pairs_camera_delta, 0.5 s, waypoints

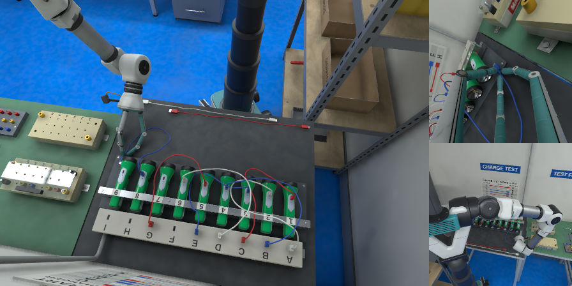R -306 32 846, -17 98 13, 11 -12 99, 11, tips 0 -15 200, 9 5 200, -9 5 200. Base. Camera 1594, 0 -42 -91

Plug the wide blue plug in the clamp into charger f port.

position x=+0 y=+1 z=+0 grip=-11 thumb thumb_x=+0 thumb_y=+0 thumb_z=+0 index index_x=-4 index_y=-1 index_z=+0 middle middle_x=+8 middle_y=-4 middle_z=+0 | base forward=+0 left=+0 turn_left=+0.0
